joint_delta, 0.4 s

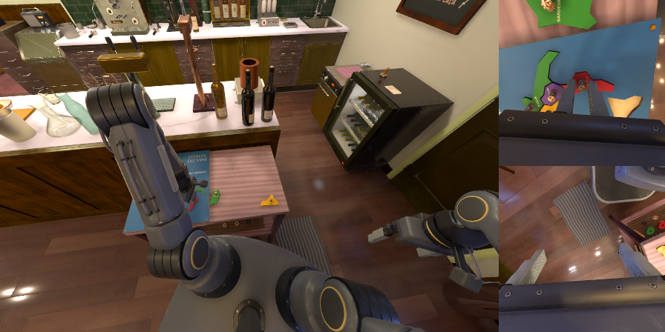R joints -5 -21 -16 126 -27 73 -2, 236 -330 287, 0 0 -100, 0 100 0, 110. L joints 12 33 -31 126 2 12 61, 294 373 35, 0 0 -100, -99 -16 0, 19. Torso joints 493. Base. Camera 42 21 765, 56 16 -81, 28 -96 0

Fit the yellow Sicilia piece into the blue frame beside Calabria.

L456468468509489531509500 B500500500
